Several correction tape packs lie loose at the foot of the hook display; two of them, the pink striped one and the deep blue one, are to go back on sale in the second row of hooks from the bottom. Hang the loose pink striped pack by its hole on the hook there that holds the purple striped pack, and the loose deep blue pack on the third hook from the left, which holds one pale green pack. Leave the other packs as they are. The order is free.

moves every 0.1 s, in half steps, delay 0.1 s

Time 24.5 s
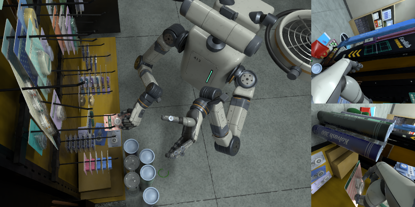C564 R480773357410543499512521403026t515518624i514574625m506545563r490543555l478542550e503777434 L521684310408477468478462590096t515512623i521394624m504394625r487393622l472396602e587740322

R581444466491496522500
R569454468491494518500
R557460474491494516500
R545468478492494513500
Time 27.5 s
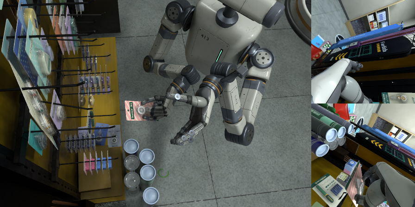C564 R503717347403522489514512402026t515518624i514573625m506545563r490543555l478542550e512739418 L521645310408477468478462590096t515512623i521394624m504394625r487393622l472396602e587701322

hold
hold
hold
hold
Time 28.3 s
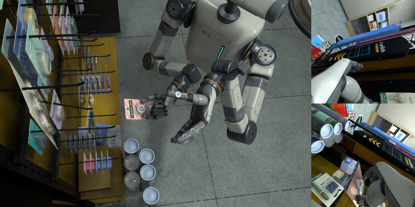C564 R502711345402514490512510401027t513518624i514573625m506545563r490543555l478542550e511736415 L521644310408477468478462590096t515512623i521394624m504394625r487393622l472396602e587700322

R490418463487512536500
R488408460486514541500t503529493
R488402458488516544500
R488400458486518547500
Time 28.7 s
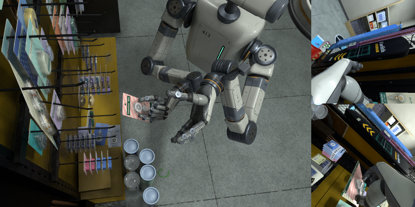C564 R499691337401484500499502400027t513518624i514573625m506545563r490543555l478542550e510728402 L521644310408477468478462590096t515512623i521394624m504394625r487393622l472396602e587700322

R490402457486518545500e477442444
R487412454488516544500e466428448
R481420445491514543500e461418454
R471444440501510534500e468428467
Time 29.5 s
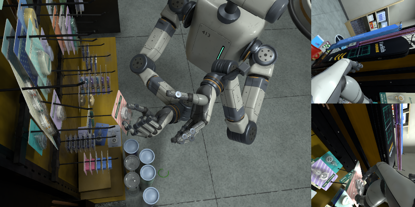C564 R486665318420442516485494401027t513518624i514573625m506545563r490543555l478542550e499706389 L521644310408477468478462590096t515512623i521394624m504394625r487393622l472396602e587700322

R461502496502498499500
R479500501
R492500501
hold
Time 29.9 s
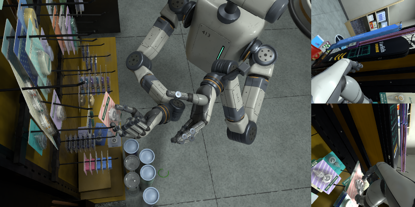C564 R482665318420442515485495401027t513518624i514573625m506545563r490543555l478542550e496705391 L521644310408477468478462590096t515512623i521394624m504394625r487393622l472396602e587700322

Rt504529492
R497500499
R489498493
R480494486
R480498490
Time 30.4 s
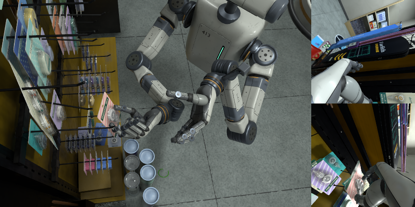C564 R480664316419443515485495401026t515518624i514573625m506545563r490543555l478542550e496705391 L521644310408477468478462590096t515512623i521394624m504394625r487393622l472396602e587700322

R484504497
R485508501
R486508503
R488506502
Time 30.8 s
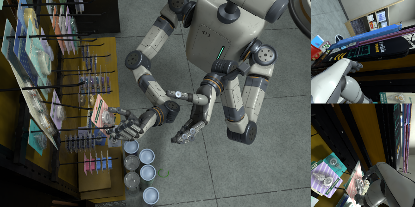C564 R476665316419443515485495401026t515518624i514573625m506545563r490543555l478542550e495705392 L521644310408477468478462590096t515512623i521394624m504394625r487393622l472396602e587700322

R492506501
R492506501
R490506501
R490506501
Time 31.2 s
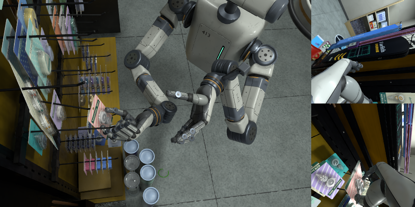C564 R474667316419443515485495401026t515518624i514573625m506545563r490543555l478542550e494705393 L521644310408477468478462590096t515512623i521394624m504394625r487393622l472396602e587700322

R490506501
R488506502
R488508502
R486508503
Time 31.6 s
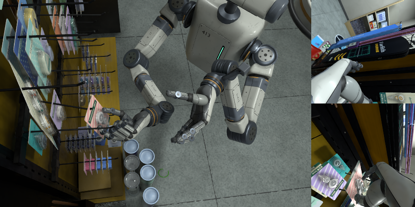C564 R472668316419443515485495401026t515518624i514573625m506545563r490543555l478542550e493706394 L521644310408477468478462590096t515512623i521394624m504394625r487393622l472396602e587700322

R486506503501500502500
R482504502500500506500
R478504503501500510500
R474504505502500512500
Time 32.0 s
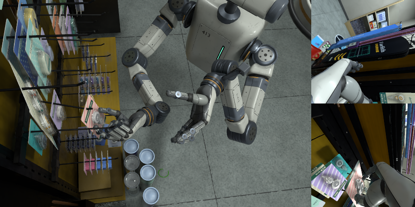C564 R468669317422439514486495401026t515518624i514573625m506545563r490543555l478542550e491706396 L521644310408477468478462590096t515512623i521394624m504394625r487393622l472396602e587700322

R472504503502500512500
R473504503502500512500t501528492
R474504505502500512500
R473504503502500512500
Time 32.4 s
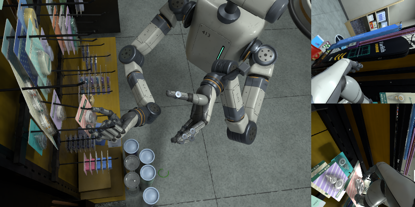C564 R463670318427433513486495401026t515518624i514573625m506545563r490543555l478542550e487706400 L521644310408477468478462590096t515512623i521394624m504394625r487393622l472396602e587700322

R475504502502500512500
R485504501
R494502502501500502500
hold
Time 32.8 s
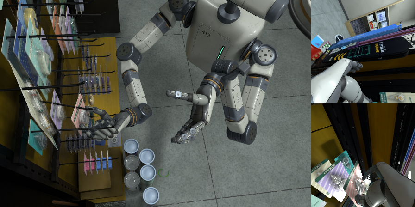C564 R459670318432428513486495401026t514518624i514573625m506545563r490543555l478542550e486705401 L521644310408477468478462590096t515512623i521394624m504394625r487393622l472396602e587700322

hold
Rt502522496i503478495
Rt501507499i501492499
Rt500499500i500501500
Rt500497500i500503500
Rt500496500i500505500
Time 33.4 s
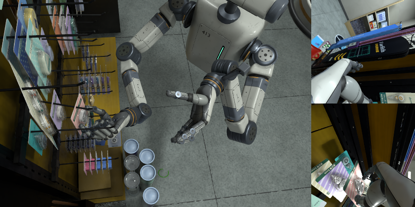C564 R459670318432428513486496401030t513515624i514576625m506545563r490543555l478542550e486705401 L521644310408477468478462590096t515512623i521394624m504394625r487393622l472396602e587700322

Rt501487500i501514500m500499505r500498504l500498504
Rt501489500m500498507l500499503
Rt501493500i501508500m500498508r500498507l501498506
Ri500501500m500500506l501499503
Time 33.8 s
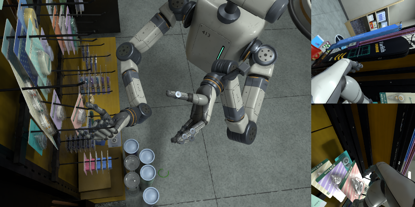C564 R459670318432428513486496401047t514504624i515589625m506542570r490541561l478540555e486705401 L521644310408477468478462590096t515512623i521394624m504394625r487393622l472396602e587700322

Rt501501500m500501504r500500503l500500502
R504500499m500501503r500500502l500500502
R518500498r500500502
R537500496r500500502e510500486
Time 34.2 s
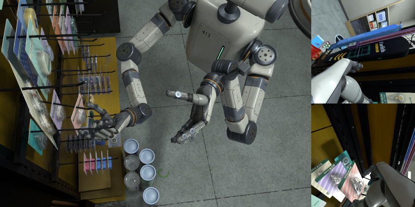C564 R462670318432428513486496401046t515505624i515588626m506543574r490541564l478539558e486706401 L521644310408477468478462590096t515512623i521394624m504394625r487393622l472396602e587700322

R561500492r500500502l500500502e518502479
R576506493496498495500
R566528507487494481500r500499501
R548548522478492467500l501500501
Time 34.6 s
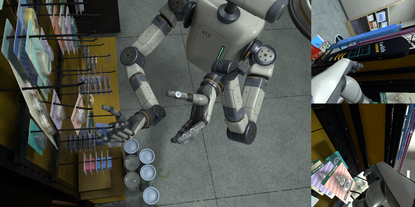C564 R474673318427433514488492401046t515505624i515588626m506544574r490541566l478539559e491708397 L521644310408477468478462590096t515512623i521394624m504394625r487393622l472396602e587700322

R529560530473490458500
R517562532472488455500
R511562532470490455500
R511562532470492455500
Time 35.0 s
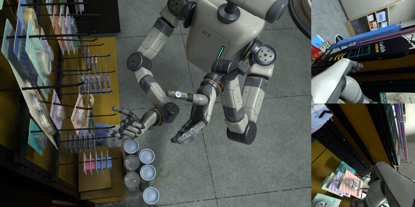C564 R478687324409463518491475404046t515505624i515588626m506544574r490540566l479539560e497717399 L521644310408477468479462590096t515512623i521394624m504394625r487393622l472396602e587700322

R511562532471492457500e519532519
R512562534469492458500e518530521
R512562534469494458500e519534525
R511562532468496456500e522534526
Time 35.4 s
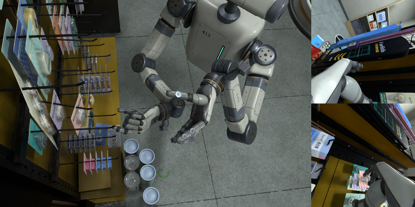C564 R481702332401498516486457411046t515505624i515588626m506544574r490540566l479539560e501725404 L521644310408477468479462590096t515512623i521394624m504394625r487393622l472396602e587700322

R512562530471496457500
R511558528471498459500
R511554528473498463500
R510548524476500468500
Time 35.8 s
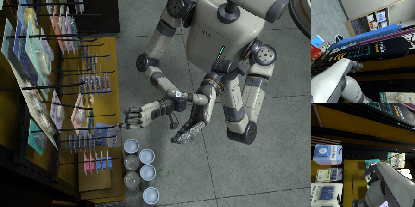C564 R484718338407535508472444422046t515505624i515588626m506544574r490540566l479539560e506732411 L521644310408477468479462590096t515512623i521394624m504394625r487393622l472396602e587700322

R509540520480500473500
R508534516483500476500
R505528515485500482500
R504520511489502487500
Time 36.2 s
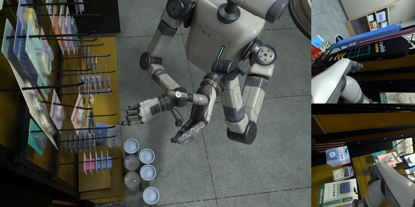C564 R486725341413549504463440429046t515505624i515588626m506544574r490540566l479539560e509735416 L521644310408477468478462590096t515512623i521394624m504394625r487393622l472396602e587700322

R502512506495500491500
R501504502499500496500
hold
hold
hold
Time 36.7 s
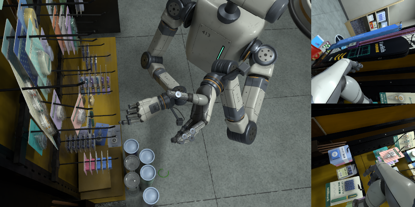C564 R486726342415553503461440430046t515505624i515588626m506544574r490540566l479539560e510736417 L521644310408477468478462590096t515512623i521394624m504394625r487393622l472396602e587700322

R500506500e495504497 L500506500e500506500
R500518500e495516497 L500518500e500518500
R500532500e497530499 L500532500e500532500
R500542500e500540500 L500542500e502542499
R500552500e501544502 L500550500e504550501
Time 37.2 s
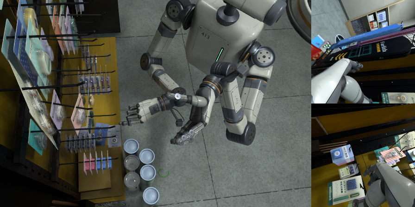C564 R486731342415553503461440430046t515505624i515588626m506544574r490540566l479539560e509742417 L521649310408477468479462590096t515512623i521394624m504394625r487393622l472396602e587706322

R500552500e501544504 L500552500e505552503
R500548500e501542502 L500548500e503546501
R500542500e500542500 L500542500e500542500
R500540500e500542500 L500540500e500542500
